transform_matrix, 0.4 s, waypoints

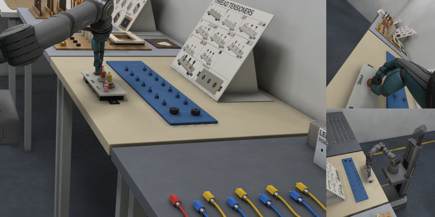R 425 70 68, 0 0 -100, 36 93 0, 27, tips 12 20 104, 20 59 105, 6 59 105. Base. Camera 35 -1536 470, 34 89 -31, 94 -33 8
matrix: -0.933 0.359 0.000 0.425 0.359 0.933 0.003 0.070 0.001 0.003 -1.000 0.068; gripper: 0.027; thumb: 0.012 0.020 0.104; index: 0.020 0.059 0.105; middle: 0.006 0.059 0.105
base: 0.000 0.000 0.000

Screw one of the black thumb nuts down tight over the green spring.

matrix: -0.831 -0.556 0.004 0.425 -0.556 0.831 0.002 0.071 -0.004 -0.001 -1.000 0.067; index: 0.020 0.058 0.105
base: 0.000 0.000 -0.001
